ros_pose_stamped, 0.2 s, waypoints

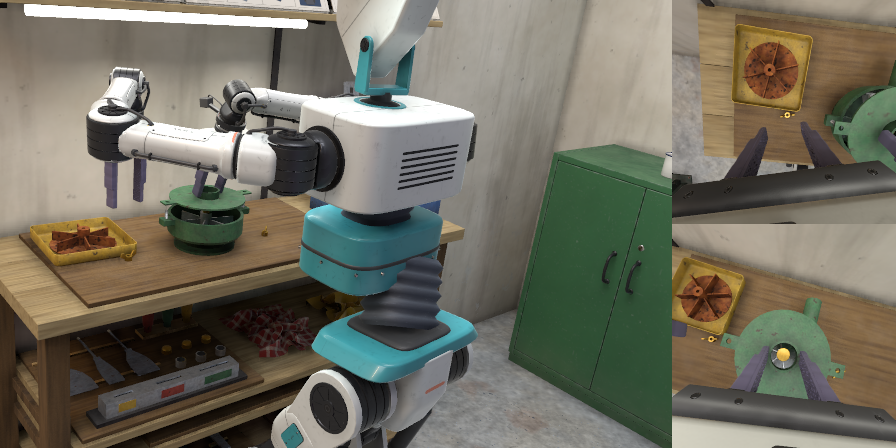R 537 40 158, 34 2 -94, 4 -100 0, 55. L 545 259 163, 0 0 -100, 17 -99 0, 62. Base. Camera -802 1047 708, 63 -70 -34, -71 -70 12
right_pose: {position: {x: 0.5368, y: 0.0397, z: 0.1580}, orientation: {x: -0.985, y: -0.019, z: -0.171, w: 0.004}}
right_gripper: {position: 0.0553}
left_pose: {position: {x: 0.5455, y: 0.2587, z: 0.1626}, orientation: {x: 0.997, y: 0.083, z: 0.002, w: 0.000}}
left_gripper: {position: 0.0615}
base: {forward: 0.0000, left: 0.0000, turn_left: 0.000}

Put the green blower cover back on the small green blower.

right_pose: {position: {x: 0.5368, y: 0.0397, z: 0.1430}, orientation: {x: -0.984, y: -0.023, z: -0.175, w: 0.006}}
right_gripper: {position: 0.0452}
left_pose: {position: {x: 0.5458, y: 0.2582, z: 0.1627}, orientation: {x: 0.997, y: 0.078, z: 0.001, w: 0.001}}
base: {forward: 0.0003, left: 0.0001, turn_left: 0.000}
